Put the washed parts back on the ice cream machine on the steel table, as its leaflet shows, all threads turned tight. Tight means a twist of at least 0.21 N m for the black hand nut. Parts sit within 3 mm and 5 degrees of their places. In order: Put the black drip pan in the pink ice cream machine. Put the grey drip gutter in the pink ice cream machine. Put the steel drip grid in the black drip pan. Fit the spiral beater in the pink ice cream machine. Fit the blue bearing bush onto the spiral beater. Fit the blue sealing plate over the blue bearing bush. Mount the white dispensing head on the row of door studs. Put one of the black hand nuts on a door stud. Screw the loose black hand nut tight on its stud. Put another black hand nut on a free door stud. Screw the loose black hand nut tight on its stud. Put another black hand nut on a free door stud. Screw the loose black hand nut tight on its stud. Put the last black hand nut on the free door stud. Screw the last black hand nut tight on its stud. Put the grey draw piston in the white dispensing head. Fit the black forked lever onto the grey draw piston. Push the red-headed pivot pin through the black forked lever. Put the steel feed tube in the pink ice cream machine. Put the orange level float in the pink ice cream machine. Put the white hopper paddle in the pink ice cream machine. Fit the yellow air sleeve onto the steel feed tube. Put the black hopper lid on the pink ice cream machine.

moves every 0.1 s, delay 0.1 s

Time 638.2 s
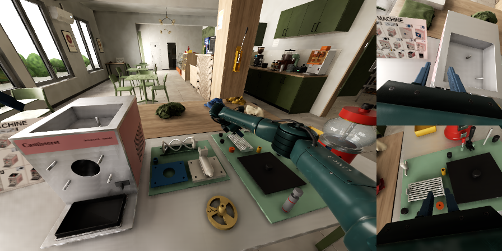C530 R572596392569571516523501403028e571553319 L381531327487576563598500520043e369518225

R505509501
R510518501500501500500
R512522501
R512520502
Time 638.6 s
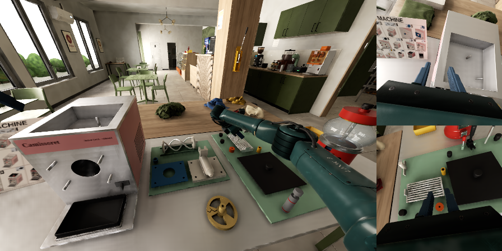C530 R574602392569571516522500402028e571556318 L381531327487576563598500520043e369518225

R512520501500501500500
R511519501
R506512501
hold
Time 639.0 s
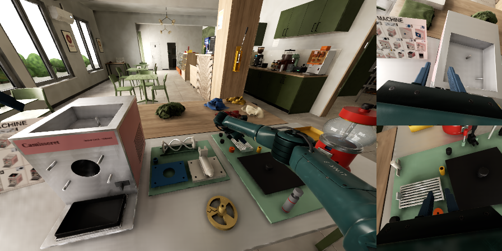C530 R579610393569571515521500402028e572559317 L381531327487576563598500520043e369518225

R499500500
hold
hold
hold
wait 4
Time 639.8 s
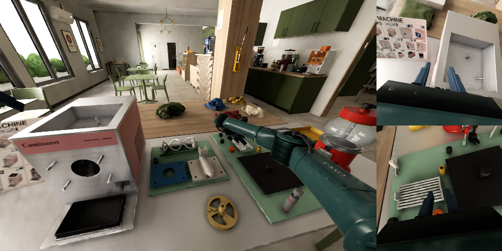C530 R579610393569571515521500402028e572559317 L381531327487576563598500520043e369518225

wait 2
R507510501
R514519503
R516521503500499500500
R513517502
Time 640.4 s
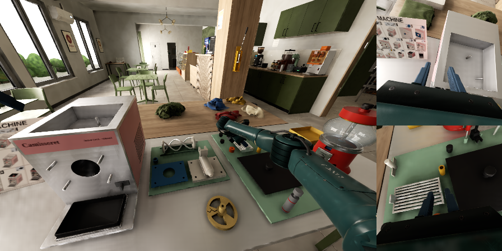C530 R585617394569571516522500402028e571562317 L381531327487576563598500520043e369518225

R511513501
R509511502
R508510503
R507509502
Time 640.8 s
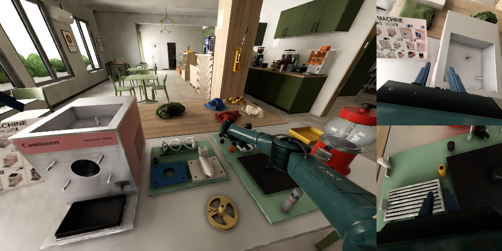C530 R589622395569571516522501402028e570564317 L381531327487576563598500520043e369518225

R504505501
hold
hold
R500500500500500500472
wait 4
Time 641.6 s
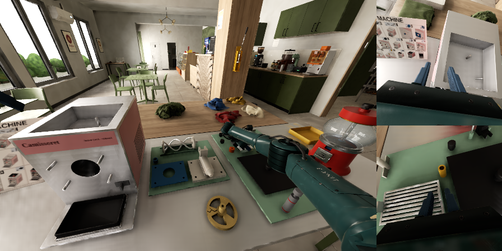C530 R589623395569571516522501402028e570565316 L381531327487576563598500520043e369518225

hold
hold
hold
hold
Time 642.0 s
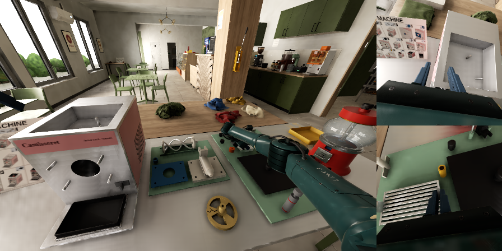C530 R589623395569571516522501402006e570565316 L381531327487576563598500520043e369518225

hold
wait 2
R500488500
R499476500
R497471499500498500500
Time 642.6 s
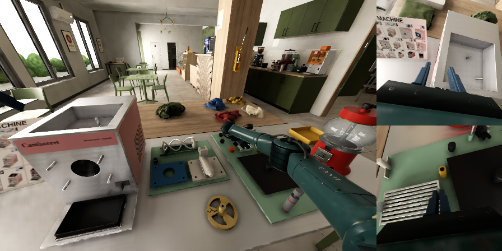C530 R589618395569571516522500402005e572562316 L381531327487576563598500520043e369518225

R492472497500494500500
R481474494500487500500
R470476490500481500500
R464477487500477500500
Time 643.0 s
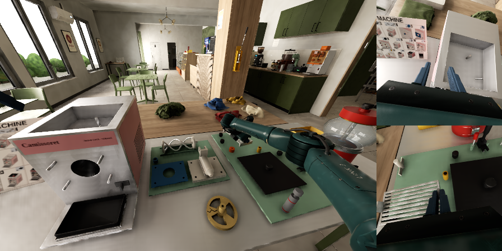C530 R581607392565571528540500408005e584557314 L381531327487576563598500520043e369518225

R457473485500473500500
R452470483500469500500
R449469483500468500500
R448469482500468500500
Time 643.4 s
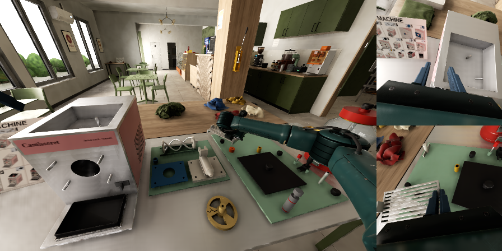C530 R561594385546571554576500435005e594551310 L381531327487576563598500520043e369518225

R446468482500467500500
R446468481500467500500
R446469480500467501500e506486497
R453472482501471501500e503487499
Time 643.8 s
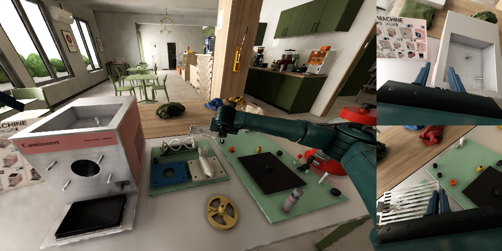C530 R537581377515571569598499480005e597546308 L381531327487576563598500520043e369518225

R473484490501484501500e501493500
R492495498500495501500
hold
hold
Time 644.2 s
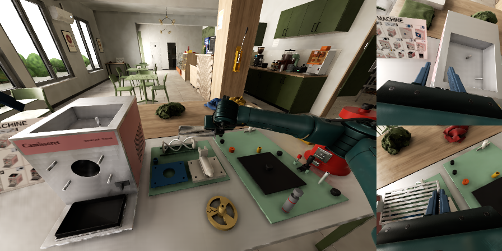C530 R531577374504570571600500494005e597544307 L381531327487576563598500520043e369518225

B498500501
B492502504
B482506509
B470509515
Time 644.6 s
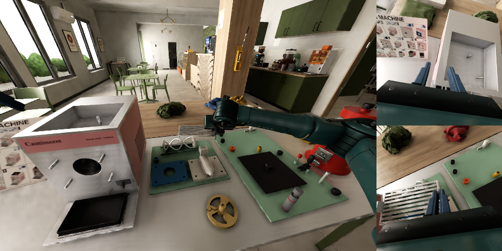C531 R531577374504571571600500494005e597544307 L381531327486577563598501520043e369518224

B459511520
B451513524
R500499499 B445515528
B441516530
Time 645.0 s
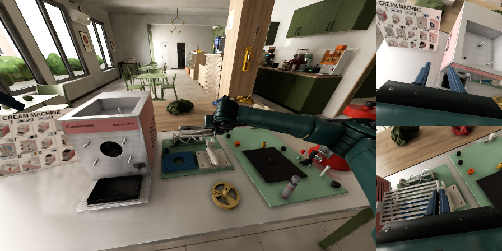C530 R531577374504570571600500494005e597544308 L381531327487576563598500520043e369518225

B438517531
B439517530
B441516530
B446514527
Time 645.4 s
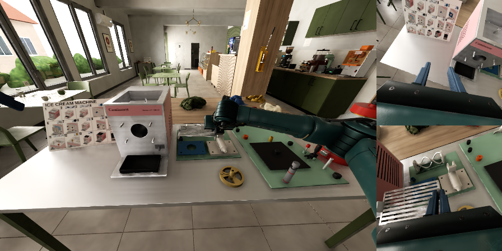C530 R531577374504570571600500494005e599544310 L381531327487576563598500520043e370518230

B453512523
B463510519
B473508514
B484505509
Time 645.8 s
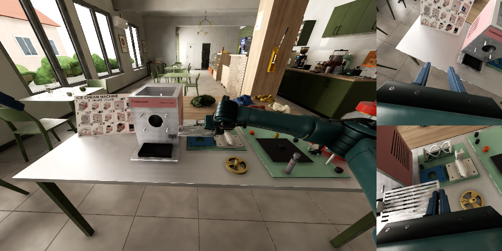C530 R531576374504570571600500494005e597544308 L381531327487576563598500520043e369518225

hold
hold
hold
hold
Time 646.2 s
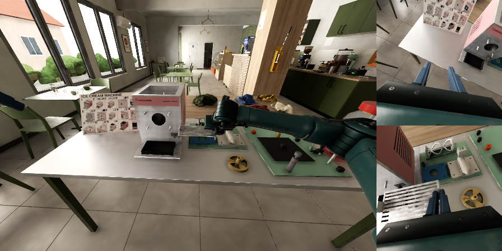C530 R531577374504570571600500494005e597544307 L381531327487576563598500520043e369518224

hold
hold
hold
R479511497
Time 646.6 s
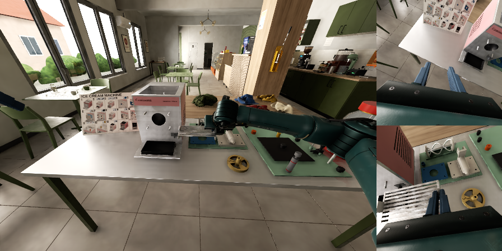C530 R531577374504570571600500494005e597544308 L381531327487576563598500520043e369518225

R457522493
R447527492
R449526493
R450526493e456510515
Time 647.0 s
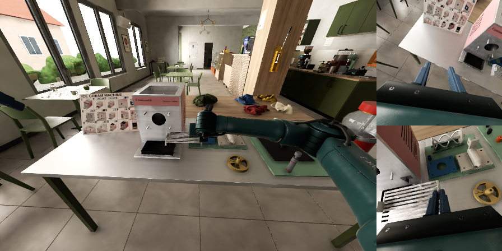C530 R510588371505570571600500494005e581550316 L381531327487576563598500520043e369518225

R450525493
R449525492
R452525494
R457523500
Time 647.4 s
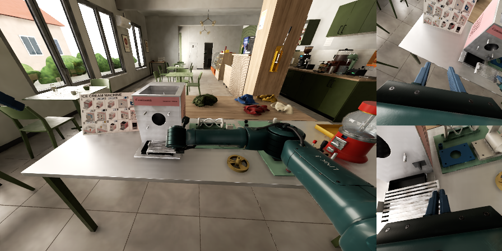C530 R488599369505570571600500494005e560555320 L381531327487576563598500520043e369518225

R464520507
R476515513
R487509518
R495506523
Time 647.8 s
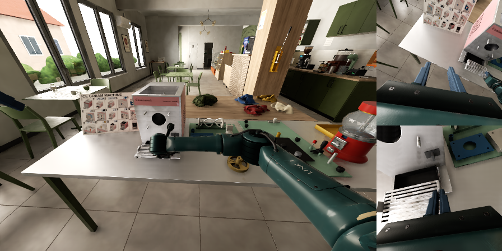C530 R477606374505570571600500494005e547559319 L381531327487576563598500520043e369518225

R499505527
R501504529
R501503530
R502502531
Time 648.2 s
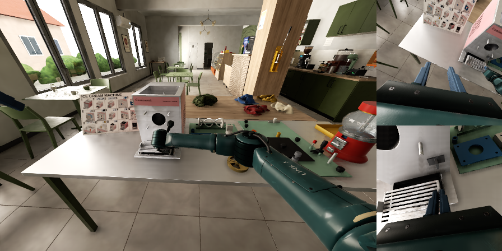C530 R477608388505571571600500494005e542560318 L381531327487576563598500520043e369518225

R502502529
R502501518
hold
hold
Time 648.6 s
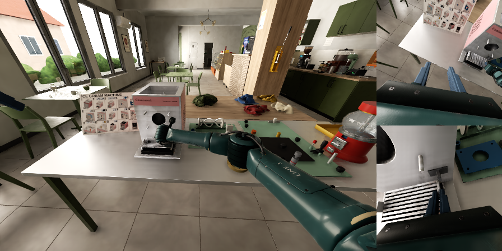C530 R477609394504570571600500494005e539560318 L381531327487576563598500520043e369518225

hold
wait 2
R500499501
R500499502
R500499501
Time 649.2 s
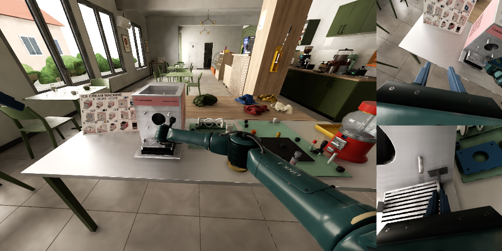C530 R477609395504570571600500494005e539560318 L381531327487576563598500520043e369518225

hold
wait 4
R500500500501500500500
R500500499503500500500
R500499498505500501500
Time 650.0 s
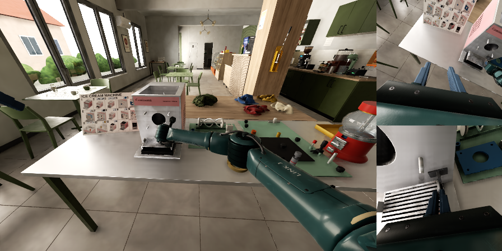C530 R477609395505569572600500494005e539560318 L381531327487576563598500520043e369518225

R500499498505500501500
R500500499505500500500
R499500499505499500500e500496502
R500501499504500500500
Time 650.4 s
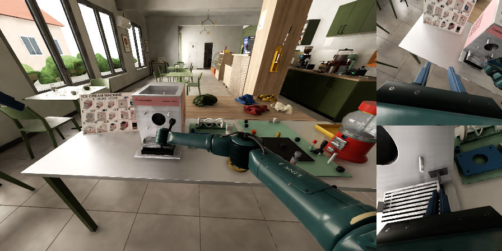C530 R477609394504564577600500494005e540560318 L381531327487576563598500520043e369518225

R500502499e498496501
R500505499500500500500e499499500
R500504500e499500500
R500504499
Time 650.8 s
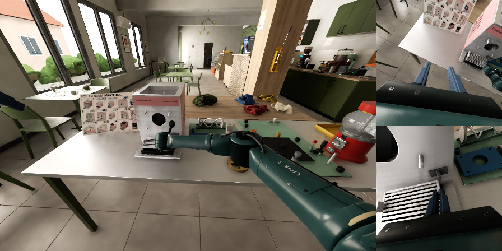C530 R477610394505562578600500494005e540559318 L381531327487576563598500520043e369518225

R500502496
R500501495
R500500498498500501500
R499501500495500501500
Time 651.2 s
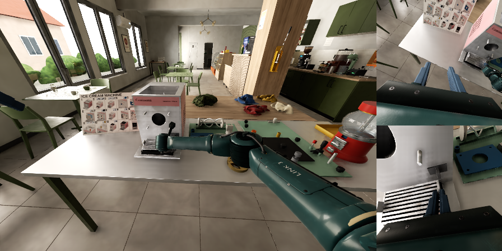C530 R477611393504563578600500494005e540560318 L381531327487576563598500520043e369518225

R499501501495500501500
R499501501495500500500
R500501501495500500500
R500502502496500501500
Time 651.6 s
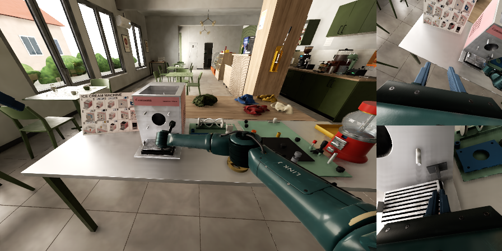C530 R477612393505568573600500494005e539559318 L381531327487576563598500520043e369518225

R500503502
R500504502
R500505502
R500505501
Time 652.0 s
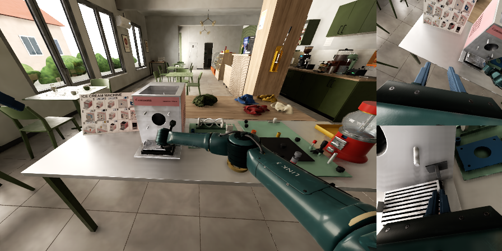C530 R477614394504570571600500494005e538560317 L381531327487576563598500520043e369518225

R500505500
R500504500
R500504500
R500504500
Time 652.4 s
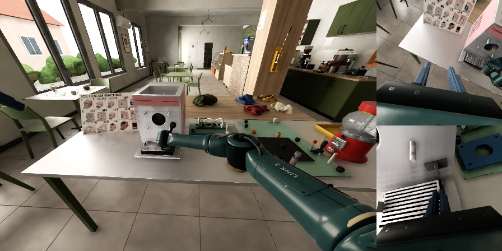C530 R477616394504570571600500494005e537561317 L381531327487576563598500520043e369518225

hold
R500501500
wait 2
R500501500500500500511
hold
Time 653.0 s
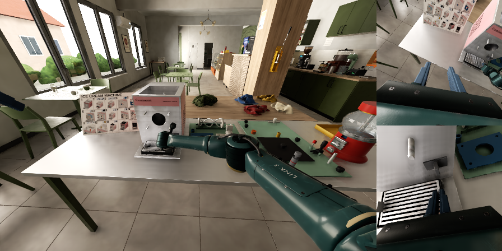C530 R477617394504570571600500494005e537561317 L381531327487576563598500520043e369518225

hold
hold
hold
hold
